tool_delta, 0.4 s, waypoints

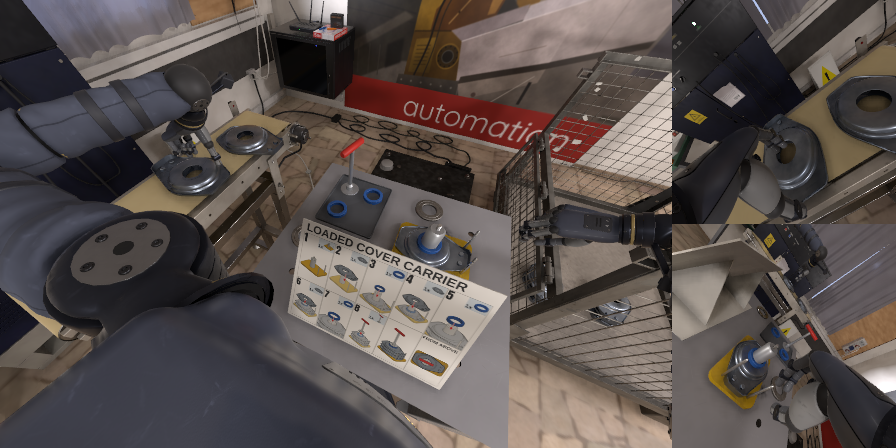R 483 471 298, -12 93 33, -91 -24 34, 22, tips 15 28 125, 24 65 126, 6 65 126, -10 40 66, -21 39 59. L -348 382 498, 1 100 1, 89 0 -45, 80, tips 15 1 125, 24 -95 126, 6 -95 125, -10 -40 67, -21 -39 60. Base. Head 38 54. Camera 1356, 0 81 59, 100 0 0

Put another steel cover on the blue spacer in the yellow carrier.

R500500500500500500499t500500500i500500500m500499500r500500500l500500500 L489484499501498493501t500500500i500499500m500500500r500500500l500500500 B500500500
